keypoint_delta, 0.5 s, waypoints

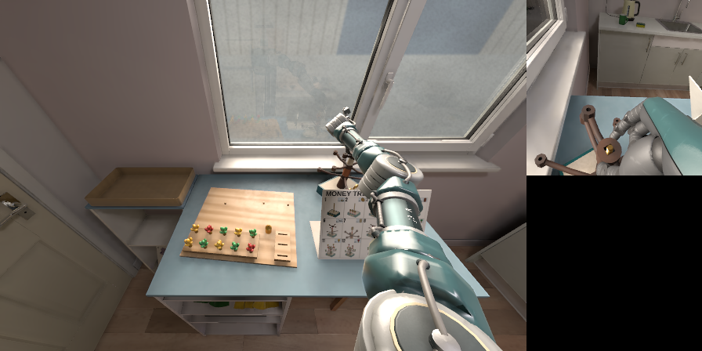R 421 448 688, 19 87 45, 93 -1 -36, 18, tips 16 23 124, 15 68 126, 6 45 63, -10 43 56, -22 41 51. Base. Head -30 40. Camera 1615, 0 65 76, 100 0 0

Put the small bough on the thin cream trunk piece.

R489469467488501502509500496t500492500i501510500m500499506r500499502l501498503 B500500500
